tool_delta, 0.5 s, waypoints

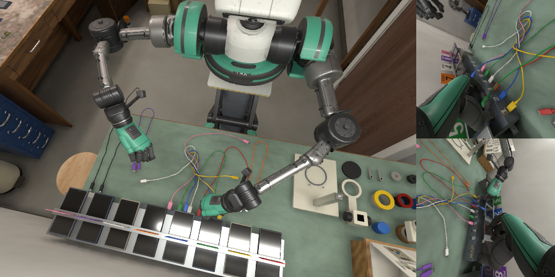R -231 672 243, -22 93 -30, 80 0 -60, 12, tips 17 28 106, 17 66 108, 6 43 74, -10 41 66, -21 39 60. L 12 791 70, 0 92 -39, 95 -12 -29, 0, tips 23 -35 106, 19 -56 109, 6 -45 63, -10 -43 56, -22 -42 51. Base. Camera 909, 0 91 42, 100 0 0

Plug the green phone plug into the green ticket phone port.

R499501502500500500501t500500500i500501500m500500500r500500499l500500500 L491504503499500502499t497481489i505521484m500500500r500500500l500500500 B500500500
